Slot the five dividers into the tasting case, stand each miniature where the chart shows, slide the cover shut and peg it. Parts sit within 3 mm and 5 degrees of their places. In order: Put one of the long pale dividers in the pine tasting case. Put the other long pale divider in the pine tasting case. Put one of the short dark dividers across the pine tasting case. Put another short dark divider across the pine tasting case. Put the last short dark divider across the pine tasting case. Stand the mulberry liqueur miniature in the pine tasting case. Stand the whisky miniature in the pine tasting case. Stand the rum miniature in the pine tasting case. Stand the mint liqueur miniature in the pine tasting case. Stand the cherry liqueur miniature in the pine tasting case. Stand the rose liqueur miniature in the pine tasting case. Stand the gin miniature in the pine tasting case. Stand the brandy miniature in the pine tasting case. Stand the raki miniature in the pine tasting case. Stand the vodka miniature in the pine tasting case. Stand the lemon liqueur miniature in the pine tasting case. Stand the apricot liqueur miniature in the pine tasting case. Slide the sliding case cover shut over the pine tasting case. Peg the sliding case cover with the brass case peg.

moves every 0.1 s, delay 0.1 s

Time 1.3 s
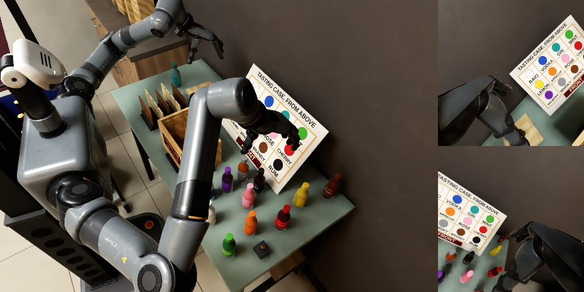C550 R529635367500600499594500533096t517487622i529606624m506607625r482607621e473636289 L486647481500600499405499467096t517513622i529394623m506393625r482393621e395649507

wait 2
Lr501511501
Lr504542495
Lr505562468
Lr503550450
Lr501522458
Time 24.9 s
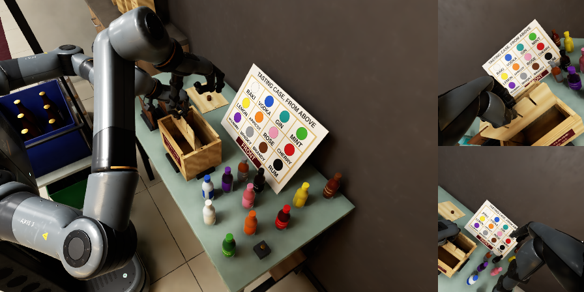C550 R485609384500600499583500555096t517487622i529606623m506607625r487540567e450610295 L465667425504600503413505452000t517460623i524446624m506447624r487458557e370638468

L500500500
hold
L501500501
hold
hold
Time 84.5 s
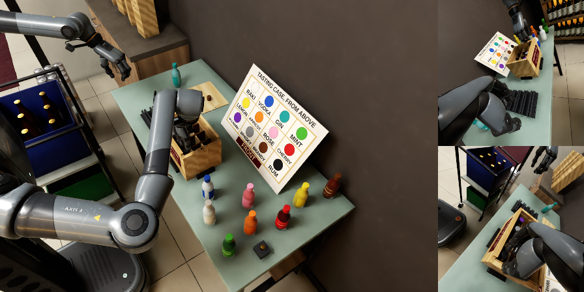C550 R472680403514597478453526584030t517522623i525568624m506570624r487541560e455638311 L398671487500600499403500526034t517479623i526428624m506428624r487460566e289609476

R523495451504498503500t500499500r500500506
R524499449504497503500m500501500r500500505
R525501450504497503500e489491465
R524502451504498503500e488490468
R524502450504498503500e488490472
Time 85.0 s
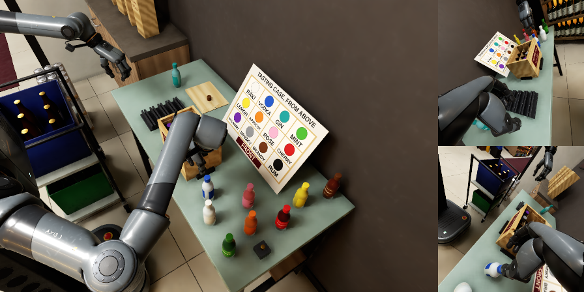C550 R484679376510599487448516584034t517521623i526572625m506572624r487541566e448634289 L398671487500600499403500526034t517479623i526428624m506428624r487460566e289609476

R524503450504497503500e488492476
R525504450504497503500e489492480
R525505450503498503500
R524504450503498503500
R524505451503498503500
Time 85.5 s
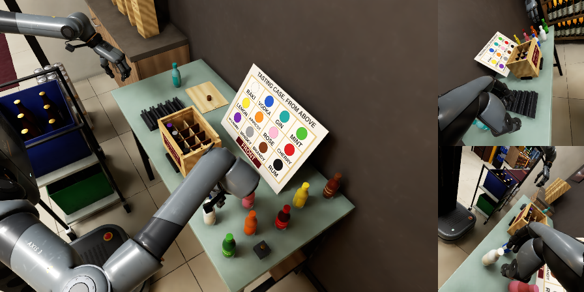C550 R497681348504600495443506582034t517521623i526572625m506572624r487541566e442630279 L398671487500600499403500526034t517479623i526428624m506428624r487460566e289609476

R522507454503498503500
R519509460502498503500
R513511473501499502500
R507513487
R502509495
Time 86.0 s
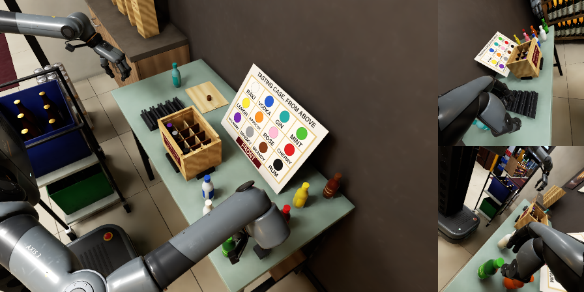C550 R505686330500600500441500581034t517521623i526572625m506572624r487541566e442633279 L398671487500600499403500526034t517479623i526428624m506428624r487460566e289609476

R500503499
hold
hold
R498507500500499500500
R497515499t500503500i500497500m500497500
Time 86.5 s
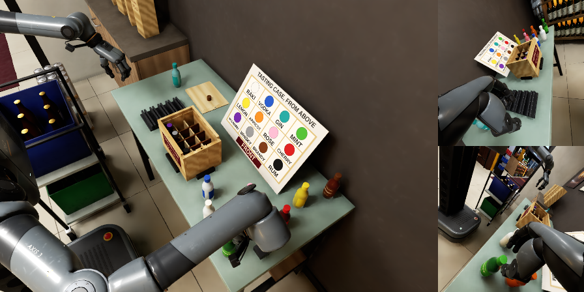C550 R505688330500600499440501580034t517521623i526572625m506572624r487541566e442633279 L398671487500600499403500526034t517479623i526428624m506428624r487460566e289609476

R498518499t500505500i499495500m500495500
R499515500500500499500i499495500m500495500e500501500
R500509500t500504500i499494500m500495500
Rt500503500i499494500m500495500
Rt500503500i499494500m500495500
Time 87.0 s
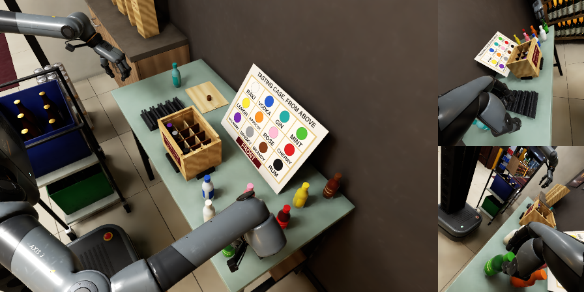C550 R504694330501600499440501580020t517527623i525564625m506565625r487541566e442635279 L398671487500600499403500526034t517479623i526428624m506428624r487460566e289609476

Rt500503500i499494500m500495500
Rt500504500i499494500m500495500
Rt500499500i499494500m500497500
Rt501504499i500497499m500498499
Rt501513496i500495497m500495497r500500498
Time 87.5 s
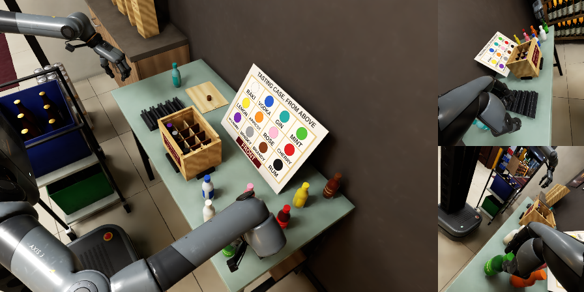C550 R504694330501600499440501580014t517527624i524557625m506560625r487541566e442635279 L398671487500600499403500526034t517479623i526428624m506428624r487460566e289609476

Rt502522493i499492496m500493496r500500497
Rt502518495i499492497
R499497500t502517495i499491497m500492497r500500497
R499488502t502517495r500500497
R500477507
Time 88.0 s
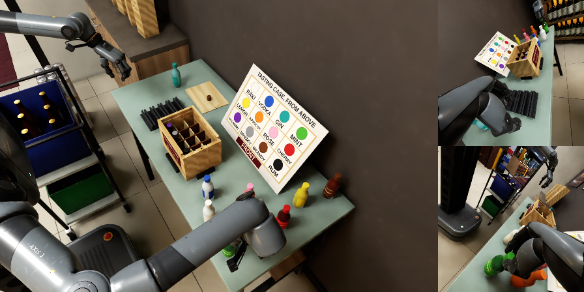C550 R504692330501600499440501580011t517531623i524558625m506560625r487541562e442634279 L398671487500600499403500526034t517479623i526428624m506428624r487460566e289609476

R502469520m500491496r500500497
R503467534t502518494i499490496
R503471544501499501500t502519494m500490495r500501497
R504475547
R504478549r500501498
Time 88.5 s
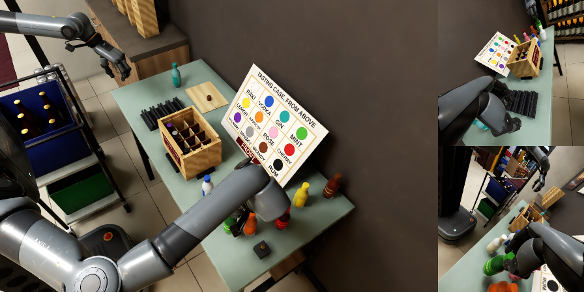C550 R506677348500600500440500580011t517531623i524557624m506560624r487541558e448633288 L398671487500600499403500526034t517479623i526428624m506428624r487460566e289609476

R503479549
R500479549500499500500
R496479549
R493479550e508492530
R490480549501500500500
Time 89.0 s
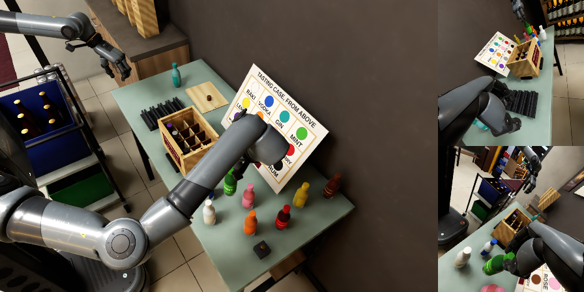C550 R506666376500600500439500579011t516531623i524557624m506560624r487542557e455632307 L398671487500600499403500526034t517479623i526428624m506428624r487460566e289609476

R486479547
R483479546501499500500
R480480545
R477481544
R475482544501500500500
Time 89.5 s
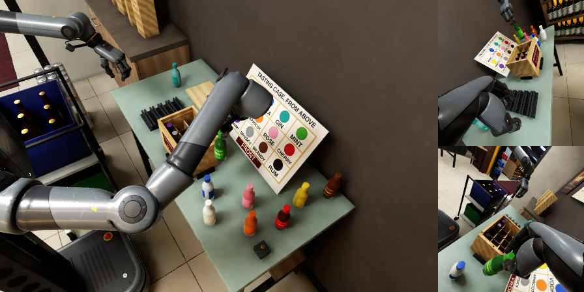C550 R497655402499600501438499579011t516531623i524557624m506560624r487542557e457629323 L398671487500600499403500526034t517479623i526428624m506428624r487460566e289609476

R474484543e500492524
R476491540501499500500e498495523
R479500535e498499522
R487514522e498506511
R495527509e499512501
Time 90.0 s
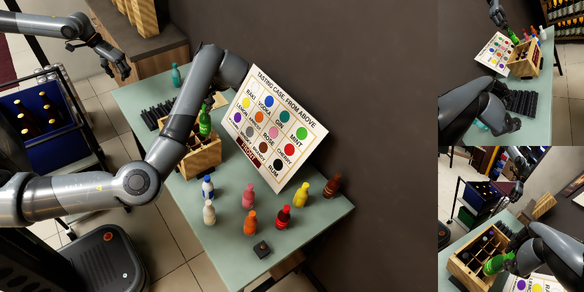C550 R486656422499600501437499578011t516531623i524557624m506560624r487542557e456628334 L398671487500600499403500526034t517479623i526428624m506428624r487460566e289609476

R499528501
R500522499
R500512499
hold
hold
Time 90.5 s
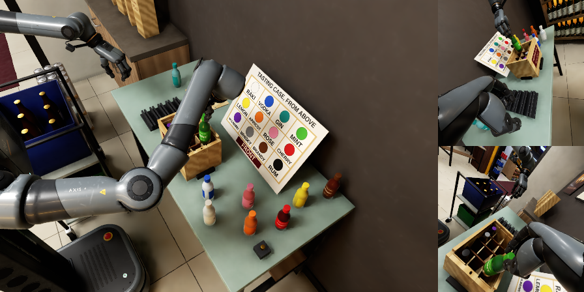C550 R486664422499600502437498578011t516531623i524557624m506560624r487542557e456633333 L398671487500600499403500526034t517479623i526428624m506428624r487460566e289609476

hold
hold
hold
R503500499
R506501498
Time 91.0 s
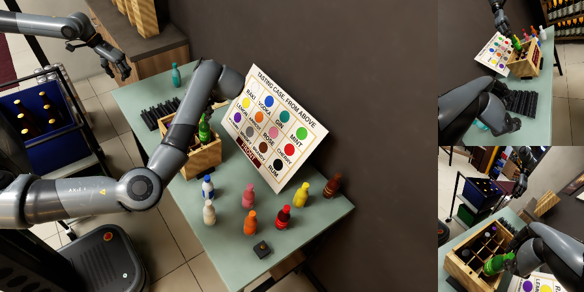C550 R486664422499600502437498578011t516531623i524557624m506560624r487542557e456633333 L398671487500600499403500526034t517479623i526428624m506428624r487460566e289609476

R508501497
R508502497
R506505498
R503508498
R501513499
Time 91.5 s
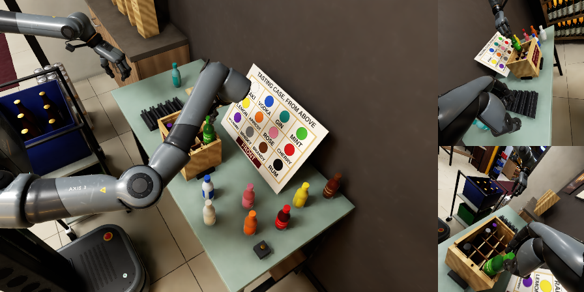C550 R490667420499600502437498578011t516531623i524557624m506560624r487542557e456633334 L398671487500600499403500526034t517479623i526428624m506428624r487460566e289609476

R499517500
R498525501
R497533502
R497533502496500496500
R497528502491500493500
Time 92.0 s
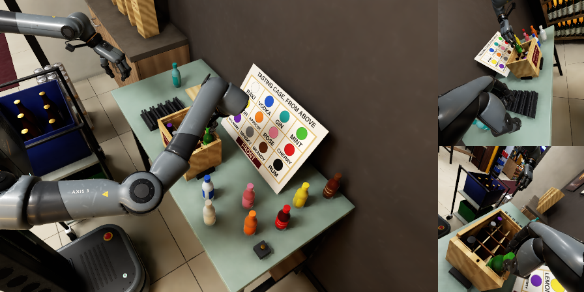C550 R489682421501600499437502578011t516531623i524557624m506560624r487542557e454639334 L398671487500600499403500526034t517479623i526428624m506428624r487460566e289609476

R497521504488500491500
R497515504488500490500
R498511502490500491500
R498510501492500493500e499496507
R500510500t503521493i499492497m500491497r500501500e500497504
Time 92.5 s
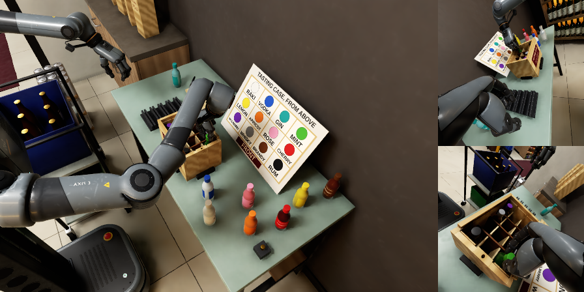C550 R488690422516597480439526575012t516530624i524556624m506560624r487542557e453639340 L398671487500600499403500526034t517479623i526428624m506428624r487460566e289609476

R500509499
R500506498
hold
hold
hold
Rt501511497i500496499m500495498
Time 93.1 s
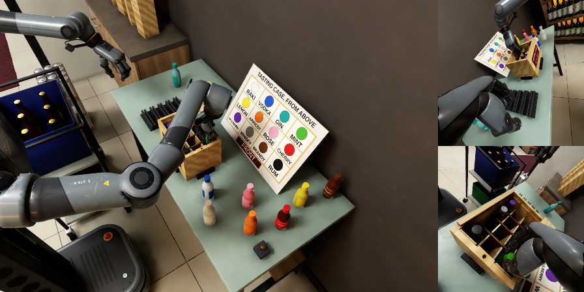C550 R488692422517596480440527575012t516529624i524556624m506560624r486543557e453639340 L398671487500600499403500526034t517479623i526428624m506428624r487460566e289609476

R501502499t500501500i500500501m500499500
Rt500499500i500501500m500501500
R500500499499500500500t500499500i500502500m500502500
R501490499t500498500i500502499m500503500
R501479498t501500500i500499500m500499500
R504471495500501500500t500494500i501506500m500504500r500500501
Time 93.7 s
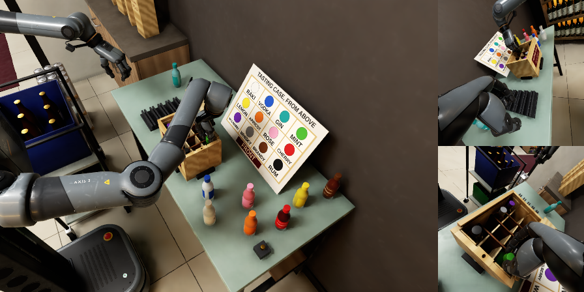C550 R489688422517596479440527575016t517528624i525559624m506562624r486543557e454637340 L398671487500600499403500526034t517479623i526428624m506428624r487460566e289609476

R508471490500503500500t500491500i501513500m500509500r500499505
R517479482501509501500t500494500m500509500r500499505
R525488474502514502500m500506500r500499505
R529494470503517502500r500499505
R529497469504518502500i500501500r500499504
